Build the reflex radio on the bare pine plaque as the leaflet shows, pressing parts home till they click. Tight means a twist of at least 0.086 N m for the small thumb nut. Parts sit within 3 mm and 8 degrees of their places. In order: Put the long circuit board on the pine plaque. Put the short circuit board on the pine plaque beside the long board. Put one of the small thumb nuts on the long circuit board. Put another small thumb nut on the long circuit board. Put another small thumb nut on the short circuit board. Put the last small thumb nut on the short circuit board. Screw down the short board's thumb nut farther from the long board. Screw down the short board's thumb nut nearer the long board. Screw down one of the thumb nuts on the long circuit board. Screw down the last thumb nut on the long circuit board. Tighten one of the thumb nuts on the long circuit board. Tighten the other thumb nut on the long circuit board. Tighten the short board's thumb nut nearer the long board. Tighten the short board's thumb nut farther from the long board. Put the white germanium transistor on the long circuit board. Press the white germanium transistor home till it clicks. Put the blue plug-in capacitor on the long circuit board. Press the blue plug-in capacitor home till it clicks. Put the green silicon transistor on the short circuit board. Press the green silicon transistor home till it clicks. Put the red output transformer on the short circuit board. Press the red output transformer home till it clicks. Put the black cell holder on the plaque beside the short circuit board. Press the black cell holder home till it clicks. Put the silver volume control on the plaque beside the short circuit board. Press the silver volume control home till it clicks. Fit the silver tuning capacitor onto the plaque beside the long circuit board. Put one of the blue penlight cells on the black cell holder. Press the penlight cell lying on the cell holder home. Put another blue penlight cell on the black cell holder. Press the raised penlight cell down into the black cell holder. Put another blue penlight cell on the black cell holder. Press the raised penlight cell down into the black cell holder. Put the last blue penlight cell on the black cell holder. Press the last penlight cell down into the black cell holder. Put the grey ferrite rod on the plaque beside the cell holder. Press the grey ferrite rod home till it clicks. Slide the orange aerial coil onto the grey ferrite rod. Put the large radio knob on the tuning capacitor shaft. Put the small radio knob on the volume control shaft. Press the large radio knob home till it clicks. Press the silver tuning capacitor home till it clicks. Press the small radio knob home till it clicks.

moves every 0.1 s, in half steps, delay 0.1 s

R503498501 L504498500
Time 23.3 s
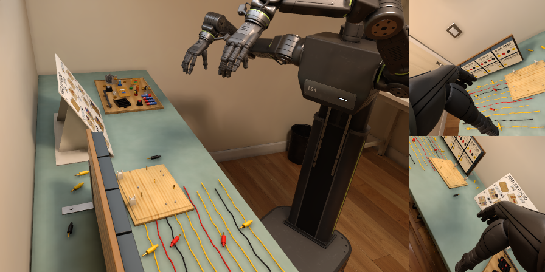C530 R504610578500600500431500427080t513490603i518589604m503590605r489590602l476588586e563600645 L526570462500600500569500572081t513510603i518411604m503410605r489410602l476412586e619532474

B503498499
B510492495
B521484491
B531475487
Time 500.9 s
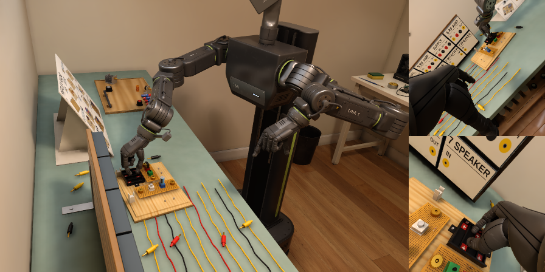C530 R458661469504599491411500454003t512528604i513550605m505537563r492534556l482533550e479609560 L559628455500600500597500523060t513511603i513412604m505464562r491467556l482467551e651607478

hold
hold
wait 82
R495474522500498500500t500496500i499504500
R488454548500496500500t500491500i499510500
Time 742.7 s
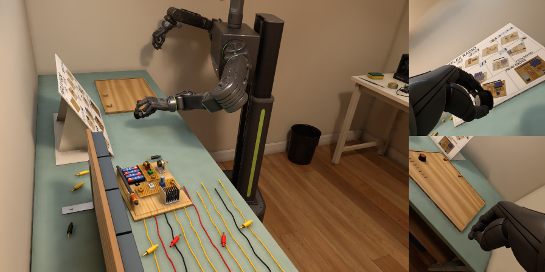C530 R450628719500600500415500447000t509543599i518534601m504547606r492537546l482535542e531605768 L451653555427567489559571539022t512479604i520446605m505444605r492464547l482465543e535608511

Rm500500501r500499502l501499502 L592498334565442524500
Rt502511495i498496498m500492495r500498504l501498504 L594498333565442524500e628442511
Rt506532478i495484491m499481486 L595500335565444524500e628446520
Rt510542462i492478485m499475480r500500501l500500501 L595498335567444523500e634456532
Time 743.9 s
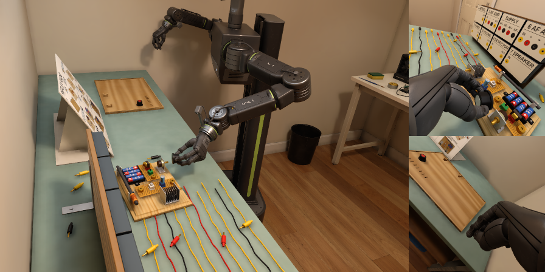C530 R450628719500600500415500447000t511542599i521538604m503546606r491537546l481536541e531605768 L496654474416553486472480594022t512479604i520446605m505444605r492464547l482465543e592601527

Rm501500500r500499503l501498503 L567520382553466521500
Rt502513495i498494498m500491495r500498504l501498504 L544534414537476515500
Rt506533480i494483491m499481487r500499503 L518540446521484507500
Rt510541464i492477484m499476480r500500501l500500501 L501536470
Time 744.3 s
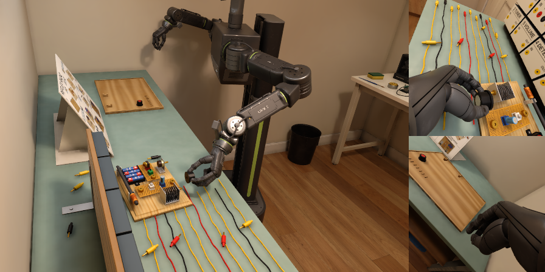C530 R450628719500600500415500447000t511537600i522542605m504545606r491536548l482534544e531605768 L505656457413548486462454580022t512479604i520446605m505444605r492464547l482465543e589597525

Rt507533472i495483488m499479484r500501498l500501498 L494524487
Rt504524481i498486492m498484489 Lt501486496i499506498m500507497
Rt502516488i501493496m498488493 L497504499500500500500t501487497
Rt501509494i502497498m499491496r500501498l500501498 L500500500
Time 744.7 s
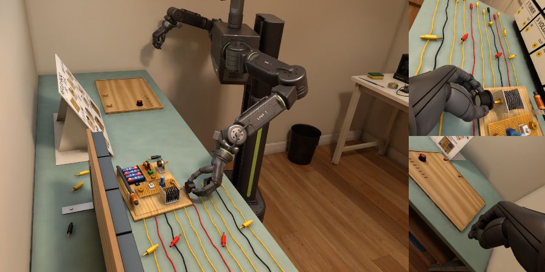C530 R450628719500600500415500447000t512548597i517535601m505542603r492536548l482535543e531605768 L505661453413547485459450576022t512479604i520446605m505444605r492464547l482465543e585598522

Rt499502499i504501500m499495498 Lm500507498
Rt498496502i506506504m499500501r500501498
Rt498486506i504508504m502506503l500501499 L499500503
Rm501505503r500500501l500499501 L494502505499498503500
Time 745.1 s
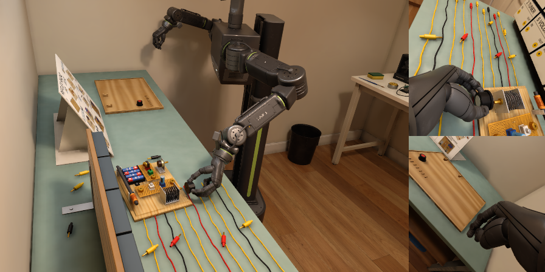C530 R450628719500600500415500447000t512547597i521538603m503540604r492537546l481536541e531605768 L505661453413547485460450576022t512480605i520446605m505444606r492464547l482465543e585598522

Rt497488505r500499503l501499503 L487504506499496503500
Rr500498504l501498504 L484502503
L485502501
Rt497496502i499500500r500499502 L490500498
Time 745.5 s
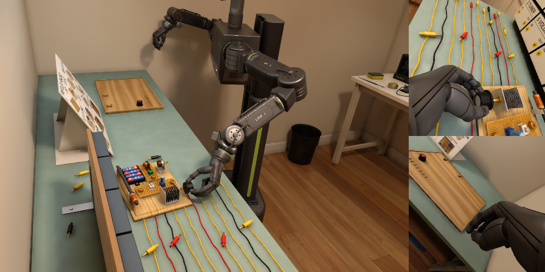C530 R450628719500600500415500447000t512539601i523543605m504543605r492536548l482535543e531605768 L504662454413546484459449576022t512480605i520446605m505444606r492464547l482465543e585600522

Rt500514494i497493497m500492496r500500502l500500502
Rt505533478i494483491m499482488r500500501l500500501
Rt508540465i492479487m499477482r500501499l500500499
Rt506531475i496486491m499481485r500500498l500501498
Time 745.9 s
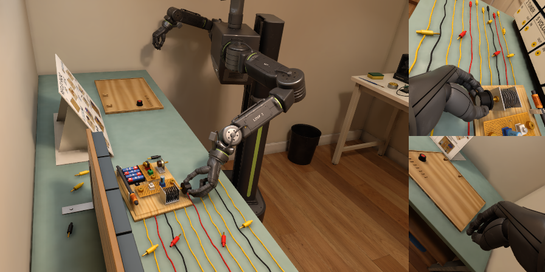C530 R450628719500600500415500447000t511541600i520538603m504544606r492535551l482534546e531605768 L502662453413546484459449576022t512480605i520446605m505444606r492464547l482465543e584600521

Rt504525482i500491494m498485490
Rt503518489i500496498m498488494r500501498l500501498
Rt502509494i503500501m498492497r500501498
Rt502500499i505504504m496495499l500501498 L499498503
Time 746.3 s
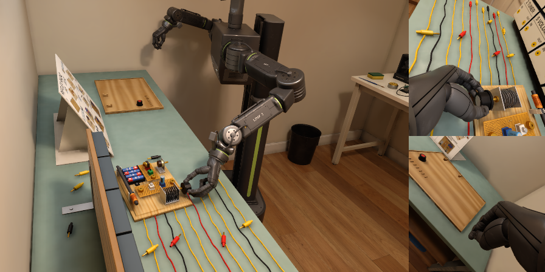C530 R450628719500600500415500447000t509543599i516534600m508546605r492535549l482535544e531605768 L502662453413546484459449576022t512480605i520446605m505444606r492464547l482465543e584600521

Rt501492503i507508505m496499501r499501498
Rt501492502
Ri501504501r500499501l501499502 L501500502
Rt501512494i497494497m499492495r500498503l501498503
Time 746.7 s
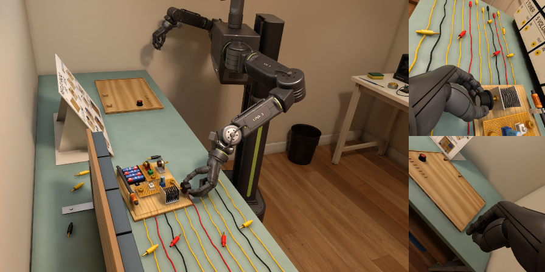C530 R450628719500600500415500447000t510538601i522541605m504546607r491537546l481536542e531605768 L502662454413546484459449576022t512480605i520446605m505444606r492464547l482465543e584600521

Rt506532479i494483490m498482487
Rt509541464i493479485m498477480r500500501l500500501
Rt508534471i496485488m499479483r500501498l500501498
Rt506526480i500492494m496480487 L505498502
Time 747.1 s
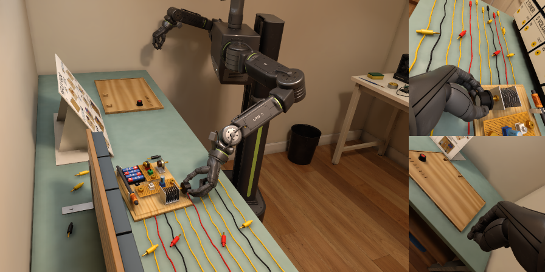C530 R450628719500600500415500447000t509546597i516530599m506548607r491535549l482534544e531605768 L502662454413546484459449576022t512480605i520446605m505444606r492464547l482465543e584600521

Rt504513491i502499500m497481489 L511496504500498500500
Rt502504499i503503502m497486493r500501498l500501498 L507496501
Rt501497503i504505502m497489495 L499496498
Rt501491507i505508504m500493498r500501498
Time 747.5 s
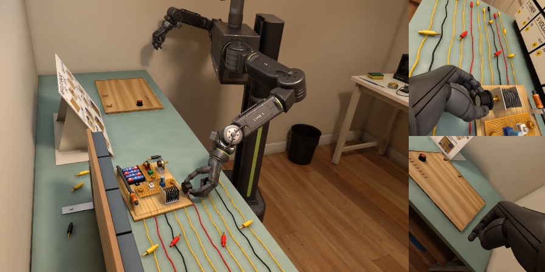C530 R450628719500600500415500447000t508550594i516531599m504548607r492536547l482535542e531605768 L503662454413546483458449576022t512480605i520446605m505444606r492464547l482465543e585600522

Rt499484508i505510504m504501501
Rr500500501l500499502
Rt496487506r500499503l501499503
Rr500499504l501498504
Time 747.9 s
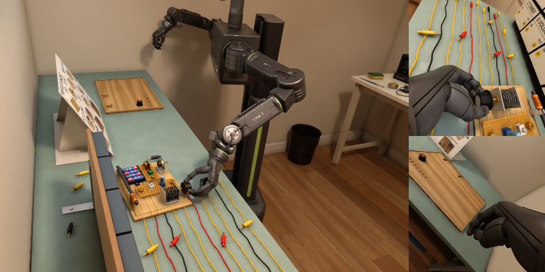C530 R450628719500600500415500447000t513546598i522540603m504543606r492537546l481535542e531605768 L502661454413546483458449575022t512480605i520446605m505444606r492464547l482465543e584600522

Rr500499503 L500500500
Rr500499502
Rl500500501 L497500499
L495498498502502499500
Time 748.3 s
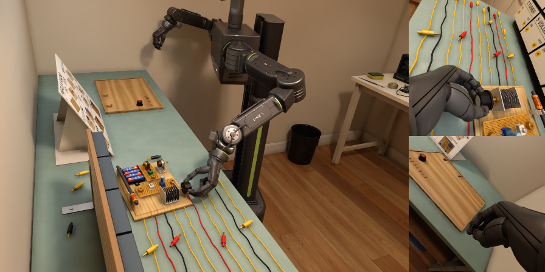C530 R450628719500600500415500447000t513545600i522541603m504543605r492535550l482534545e531605768 L502662454413546483458449575022t512480605i520446605m505444606r492464547l482465543e584600521

Rt495490503r500500501 L494498496
Ri501502501 L491498495
L491500495
L491500495
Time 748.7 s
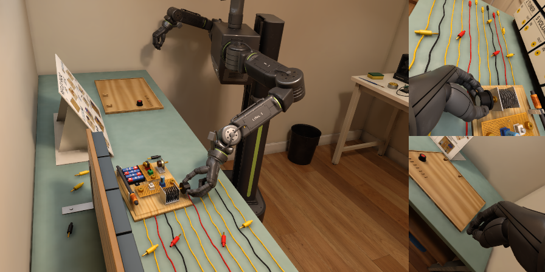C530 R450628719500600500415500447000t513545599i522541604m504543605r492535551l482534546e531605768 L501661453413547484459449575022t512480605i520446605m505444606r492464547l482465543e583599520

L494500496
hold
hold
hold
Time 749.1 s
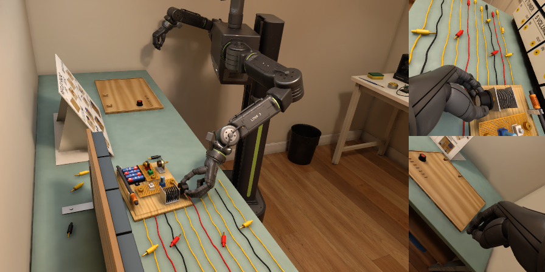C530 R450628719500600500415500447000t513544600i522542604m504543605r492535551l482534546e531605768 L500662452413547484459449575022t512480605i520446605m505444606r492464547l482465543e582599520

L497500499
L495500498
L491500495
L491498495
hold
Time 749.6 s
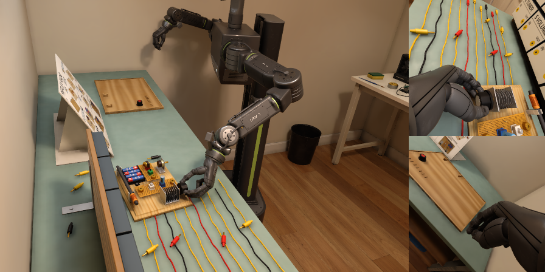C530 R450628719500600500415500447000t513544600i522542604m504543605r492535551l482534546e531605768 L499662452413547484459449575022t512480605i520446605m505444606r492464547l482465543e581600519

hold
L498500501t502485496m500507497
Lt503483495m500508497
Lt503485496m500507497
Lt503484495m500508497
Lt502487497i499505499m500507498
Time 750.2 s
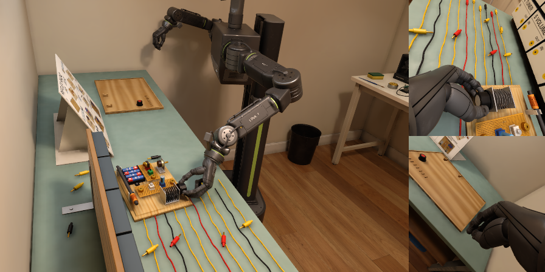C530 R450628719500600500415500447000t513543600i522542604m504543605r492535551l482534546e531605768 L499661452413547484459449575022t513480604i520446605m506444605r492464547l482465543e580600519

Lt500496499i500502499m500502499
Lt500501500i500499500m500499500
Lt500501500i500499500m500499500
Lt500502500i500498500m500498500
Lt500502500i500497500m500498500
Lt500505500i500493500m500494500r500501501l500500501
Lt500506500i500492500m500493500r500500503
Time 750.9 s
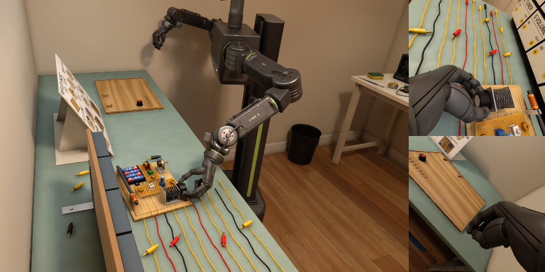C530 R450628719500600500415500447000t513543600i522542604m504542605r492535551l482534546e531605768 L498662452413547484459449575027t512482604i520444605m506442605r492464547l482465543e580600519

Lt500503500r500501503l501502504
Lm499497500r500502506l500501503
L504498503r500501503l501502505
L518492509i500499500r500499503
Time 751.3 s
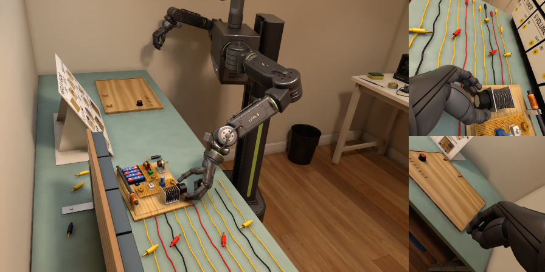C530 R450628719500600500415500447000t513543600i523542604m504542605r492535551l482534546e531605768 L498662452413547484459449575039t512487604i520436605m506435605r492466552l482466546e580600519

L532484520r500500502l501501503
L530460530492504497500r500501502
L514438542481512494500r500501502l500500501
L485440565463524487500
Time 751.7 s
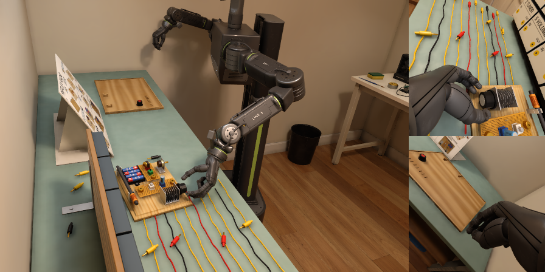C530 R450628719500600500415500447000t513543600i523542604m504542605r492535551l482534546e531605768 L502660454413547484459450576039t512487604i520435605m505435605r492466554l482468549e584599521

L461458588446536482500
Ri500501500 L443476606434544479500
Ri500500499 L435488612428548480500
Ri500500499 L432492616426552481500
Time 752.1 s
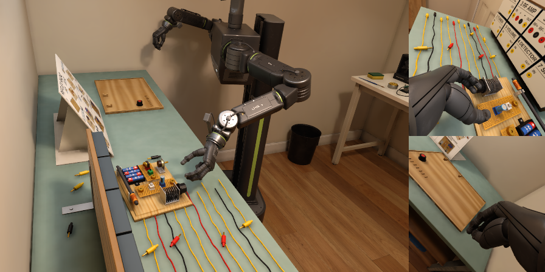C530 R450628719500600500415500447000t513543600i522542604m504542605r492535551l482534546e531605768 L498652466415552486468473591039t512486604i520435605m505435605r492466555l482467550e591602526

Ri500500501 L430494617426554481500
Ri500500501 L431494619428556480500
L431496619428558480500
L431496619428558480500
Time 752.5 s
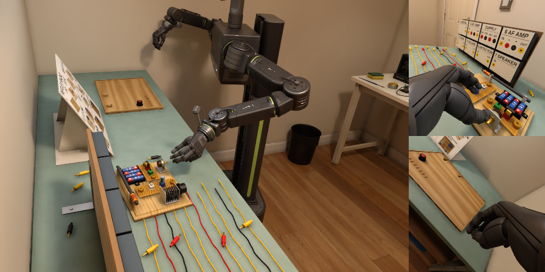C530 R450628719500600500415500447000t513543600i523542604m504542605r492535551l482534546e531605768 L486652486418557488499519598039t512486604i520435605m505435605r492466555l482467550e591611528

L434498619429560482500
L437500620430562481500
L439500621431562483500
L442500622433564482500
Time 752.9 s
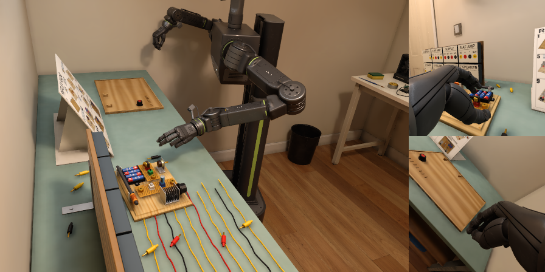C530 R450628719500600500415500447000t513543600i522542604m504542605r492535551l482534546e531605768 L477651503421561490528549582039t512486604i520435605m505435605r492466555l482467550e589613526

L445502623433564482500e447472461
L446502627434566483500e426448449
L450504629434566483500e408436445
L452504633437568484500e399438449
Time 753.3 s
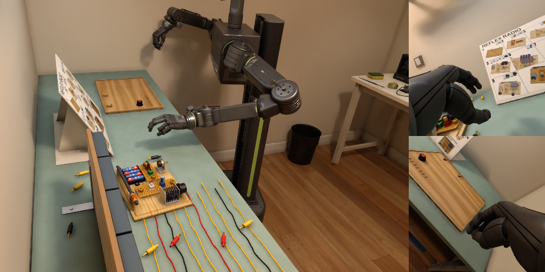C530 R450628719500600500415500447000t513543600i522542604m504542605r492535551l482534546e531605768 L466651524425566493559571540039t512486604i520435605m505435605r492466555l482467550e577607518

L455506636437570486500e398448456
L459506638439570485500e402468468
L462506641440570487500
L465504642441572489500
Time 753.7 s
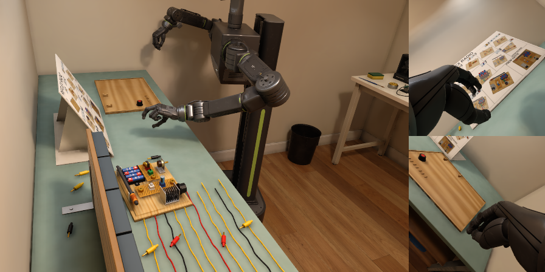C530 R450628719500600500415500447000t513543600i522542604m504542605r492535551l482534546e531605768 L459652546429571497571570490039t512486604i520435605m505435605r492466555l482467550e562601512

L468504643441572489500
L470504644441574489500
L471504646444574490500
Ri499500499 L472502647446576491500
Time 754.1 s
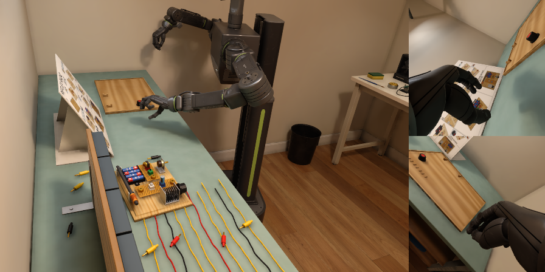C530 R450628719500600500415500447000t513543600i522542604m504542605r492535551l482534546e531605768 L454654568434575500562554443039t512486604i520435605m505435605r492466555l482467550e546602510

Re501500502 L473502649447578492500e342470518
L475500648448580494500e318434538
Rm500503502 L475502644446580495500e301398567
L475504639446578495500e300370601
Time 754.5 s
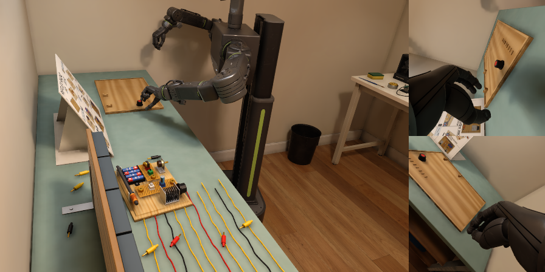C530 R450628719500600500415500447000t513543600i522542603m504542605r492535551l482534546e531604768 L449655592438578505532531411039t512486604i520435605m505435605r492466555l482467550e519595514

Ri500499500 L476510632449574496500e311364633
Rt495492502 L480522613459562498500e346392636
L486532585468548498500e387434618
Rt495492502 L492528553481530498500e432470578
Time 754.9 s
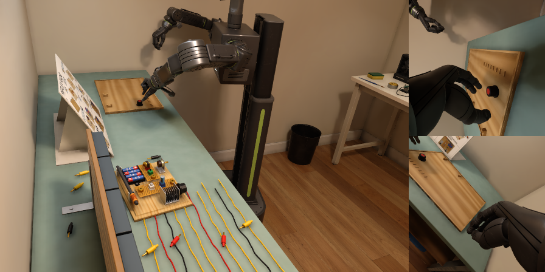C530 R450628719500600500415500447000t513543600i522542604m504542605r492535551l482534546e531604768 L445656610442581507499508400039t512486604i520435605m505435605r492466555l482467550e497580529

L499518525491516500500e465490542
Rm500504501 Le487496515
hold
hold
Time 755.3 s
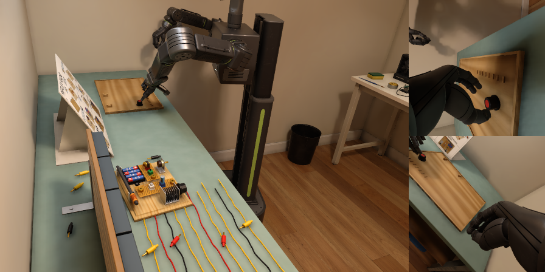C530 R450628719500600500415500447000t513542600i522542604m504542605r492535551l482534546e531604768 L444660617443582508486500401039t512486604i520435605m505435605r492466555l482467550e488576539

hold
L490514503
L480528505499498498500
L472538507
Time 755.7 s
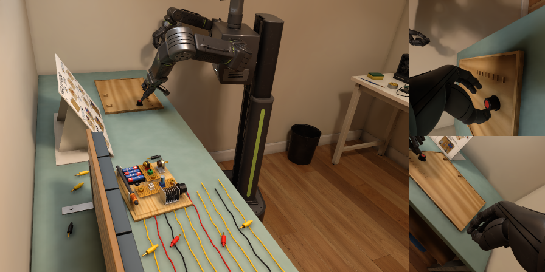C530 R450628719500600500415500447000t513542600i522542604m504542605r492535551l482534546e531604768 L444661617443582508485500401039t512486604i520435605m505435605r492466555l482467550e488576539

L473538504
L481528503
hold
hold
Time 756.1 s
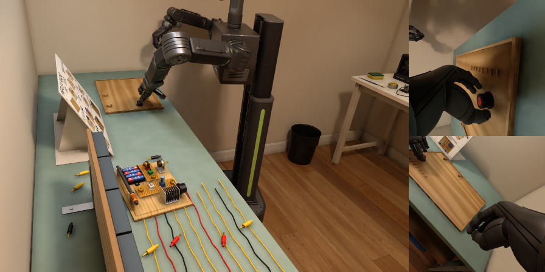C530 R450628719500600500415500447000t513542600i522542604m504542605r492535551l482534546e531604768 L440667618444583507486500401039t512486604i520435605m505435605r492466555l482467550e484581541

hold
Rt495493503
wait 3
L503498496
hold
L503498496
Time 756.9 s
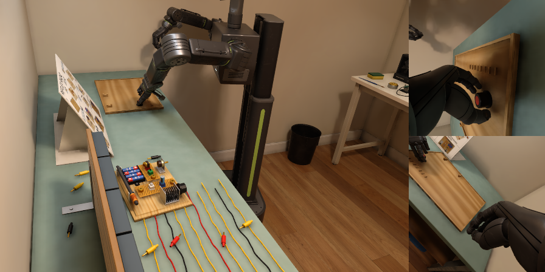C530 R450628719500600500415500447000t513542600i522542604m504542605r492535551l482534546e531604768 L439667618444582507486500401039t512486604i520435605m505435605r492466555l482467550e484582541

hold
hold
Lt500495500i500505500m500505500
hold
Lm500505500
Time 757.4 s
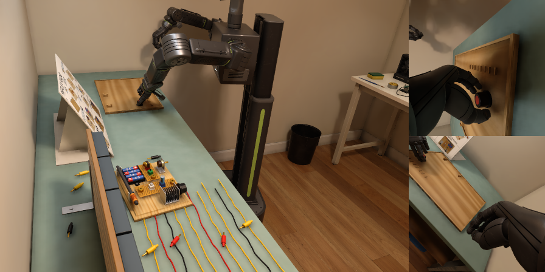C530 R450628719500600500415500447000t513542600i522542604m504542605r492535551l482534546e531604768 L439667618444582508486500401035t512485604i520437605m505437605r492466555l482467550e484582541

Lt500496500i500505500m500505500
Lt500496500m500505500
Li500505500m500505500
Lt500496500i500505500m500506500
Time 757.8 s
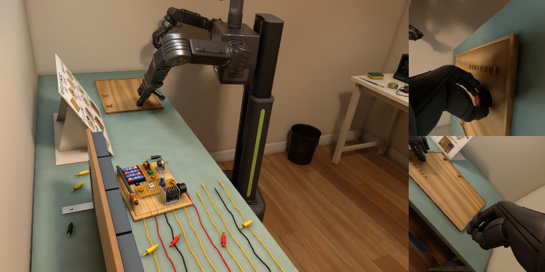C530 R450628719500600500415500447000t513542600i522542604m504542605r492535551l482534546e531604768 L439667618444582508486500401024t512480604i520443605m505443606r492466555l482467550e484582541

Lt500496500i500505500m500505500
Lt500501500i500505500
Lt500499500i500501500m500502499
Lt501492498i499502499m500504498r500500499
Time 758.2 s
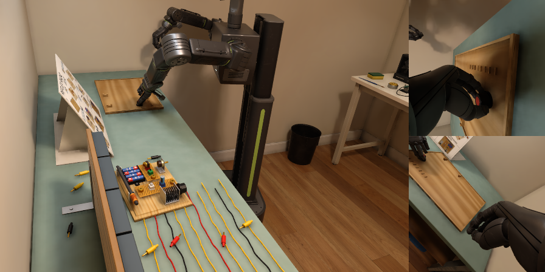C530 R450628719500600500415500447000t513542600i522542604m504542605r492535551l482534546e531604768 L439667618444582508486500401020t512480605i520447606m505447606r492466555l482467550e484582541

Lt502483495i499504498m500506497r500500497l500500498
Lt502479493i498507497m500508496l501500498
Lt502481494i499508497m500509496
L504496498t501483495m500510496r500500498l501499498
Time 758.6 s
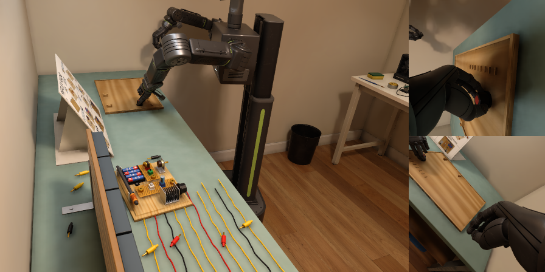C530 R450628719500600500415500447000t513542600i522542604m504542605r492535551l482534546e531604768 L439667618444582508486500401017t513476604i520447605m505447605r492466553l482467548e484582541

L502494499r500500498
L502478499m499510496r500500498l500500498
L502456499
L502448499i498508498r500500498l500500498
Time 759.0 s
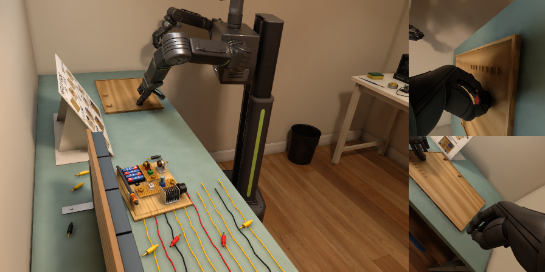C530 R450628719500600500415500447000t513542600i522542604m504542605r492535551l482534546e531604768 L439666618444582508486500401017t513476604i521448605m505447605r492466551l483467546e485581541

L504460498
hold
Lt500486496i499507498m500509496r500499498l500499499
Lt500489497i499505498m500508497l500499499
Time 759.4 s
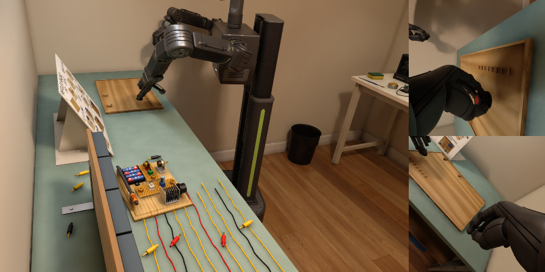C530 R450628719500600500415500447000t513542600i522542604m504542605r492535551l482534546e531604768 L440660618444582507486500401017t513476604i520448605m505447605r492466549l482467544e486575542

hold
Lr499499499l500499499
Lm500507497
Le504510489
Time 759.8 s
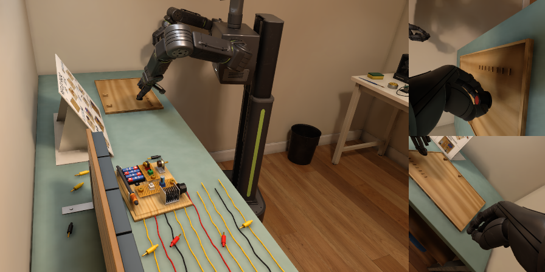C530 R450628719500600500415500447000t513542600i522542604m504542605r492535551l482534546e531604768 L440660618444582507486500401017t513477604i520448605m505447605r492465548l482465543e486574542

hold
Le504524485
L501500497e505530482
Le508532476
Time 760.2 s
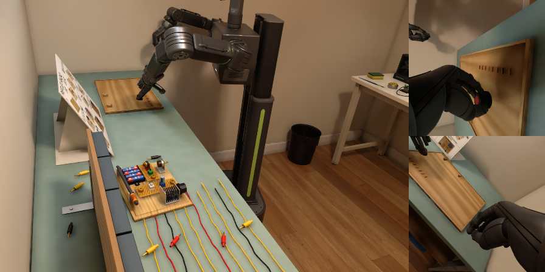C530 R450628719500600500415500447000t513542600i522542604m504542605r492535551l482534546e531604768 L439660618444582507486500401017t513477604i520447605m505447605r491465547l482465543e487576541

Le507538479
Le510546475
Le516560465
Le521578461
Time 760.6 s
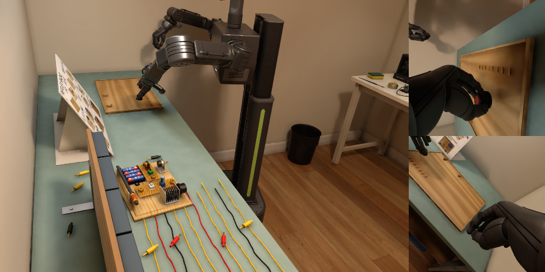C530 R450628719500600500415500447000t513542600i522542604m504542605r492535551l482534546e531604768 L439660618444582507486500401017t513477604i520447605m505447605r491465547l482465543e488584536

L504500498e523592464
Re497500499 Le528604466
Lt500488497m500508497r500499499e531608472
Lt500486496i499506499m500509497e532612480
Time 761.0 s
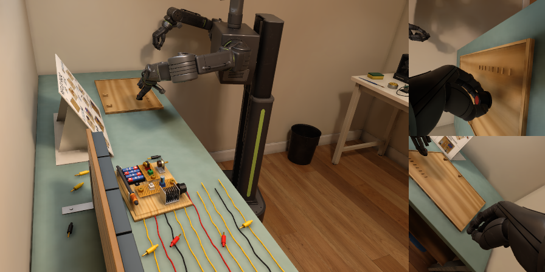C530 R450628719500600500415500447000t513542600i522542604m504542605r492535551l482534546e531604768 L439660618444582508486500401017t513477604i520447605m505447605r491465547l482465543e491595531

Lt500484495i499507498m500509496e534614488
Lt500483495m499510496e533616499
Lt501483495e535616507
Le535616516
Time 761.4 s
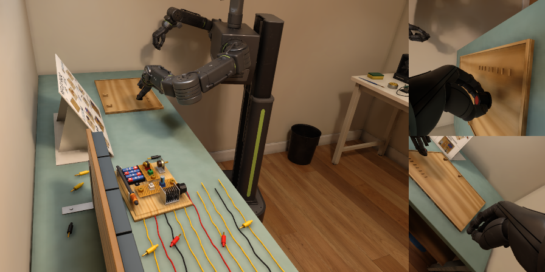C530 R450628719500600500415500447000t513542600i522542604m504542605r492535551l482534546e531605768 L440660618444583508486500401017t512477604i520448605m505447606r491464547l482465543e496613529

Ri499499500 L504496489501500502500e538606519
L514490464495506504500e545562496
L527484429489512505500
L543486392482518509500
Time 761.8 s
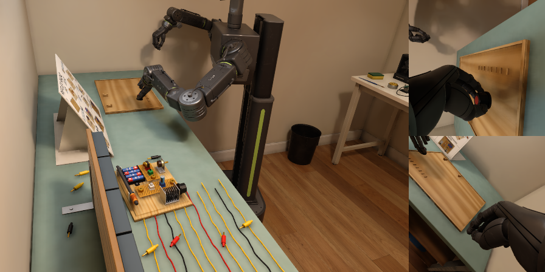C530 R450628719500600500415500447000t513542600i522542604m504542605r492535551l482534546e531605768 L441659614443582508483497401016t512476604i520448605m504447606r491464547l482465543e504629529

L555492366478524509500
L562496349473526509500
L565498341471528510500
Ri500500499 L566498340470530511500
